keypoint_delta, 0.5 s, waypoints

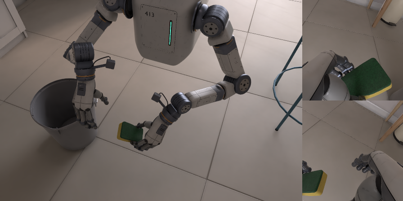R -189 681 493, 27 96 3, -34 13 -93, 85, tips 15 -3 124, 21 97 125, 4 97 125, -12 98 122, -28 98 106. L -70 803 473, -73 64 24, 15 -20 97, 46, tips 16 -11 125, 21 -73 125, 4 -72 125, -13 -67 122, -28 -67 109. Camera 1079, -1 78 63, 100 1 0

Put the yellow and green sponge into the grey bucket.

R500500500t500500500i500499500m500500500r500500500 L431481502509495510492481546t499491499i500503500m500503499r500502500l500500500
